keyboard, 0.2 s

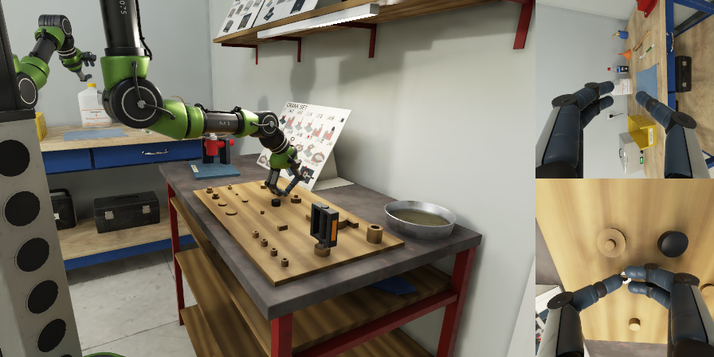R 55 348 954, 5 100 3, -85 6 -52, 4, tips 0 -11 130, 12 9 131, -12 11 131. L -724 -19 1403, -4 30 95, 1 95 -30, 30, tips 0 24 145, 12 -23 146, -12 -23 146. Base. Camera 1223, 0 30 95, 100 -1 0

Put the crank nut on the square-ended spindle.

R> a9 r23 w26 q1 x4 index 0 1 1 middle 0 1 1
